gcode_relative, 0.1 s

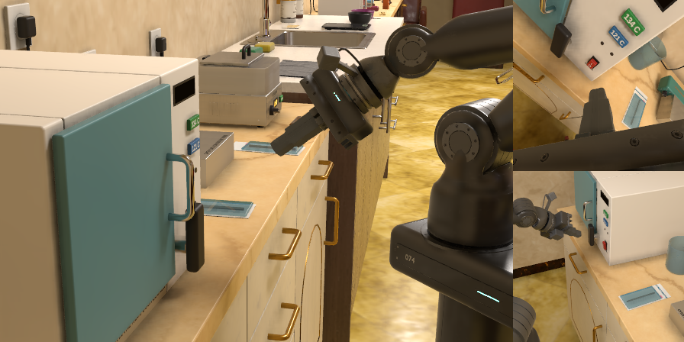R 460 0 180, 64 -47 -61, 5 -77 64, 0. Camera 1077 900 467, -52 -81 -29, -84 54 0

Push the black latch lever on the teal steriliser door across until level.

G91 G1 X12.6 Y15.1 Z-13.0 A-1.8 B-2.7 C-0.7 S0.0
